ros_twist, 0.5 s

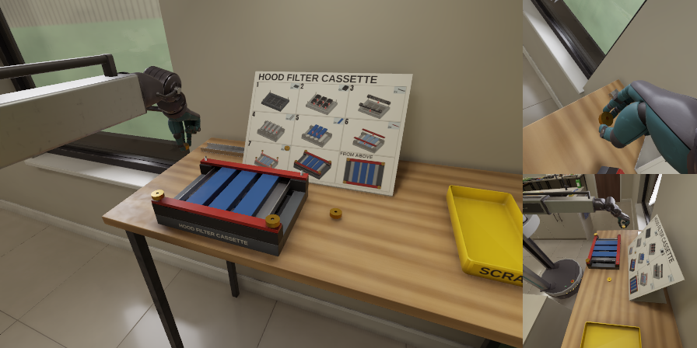R 913 -173 89, 0 1 -100, 100 9 0, 20, tips 15 29 122, 23 65 123, 6 63 122, -8 29 64, -17 31 57. Base. Camera 171 -512 425, 85 13 -50, 12 -99 -6

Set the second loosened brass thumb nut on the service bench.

twist: {linear: {x: 0.004, y: -0.001, z: -0.058}, angular: {x: 0.00, y: -0.01, z: -0.47}}
gripper: {position: 0.005}
thumb: {thumb_x: 0.000, thumb_y: 0.000, thumb_z: 0.000}
index: {index_x: 0.000, index_y: 0.000, index_z: 0.000}
middle: {middle_x: 0.000, middle_y: 0.000, middle_z: 0.000}
ring: {ring_x: 0.000, ring_y: 0.000, ring_z: 0.000}
little: {little_x: 0.000, little_y: 0.000, little_z: 0.000}
cmd_vel: {linear: {x: 0.000, y: 0.000}, angular: {z: 0.000}}
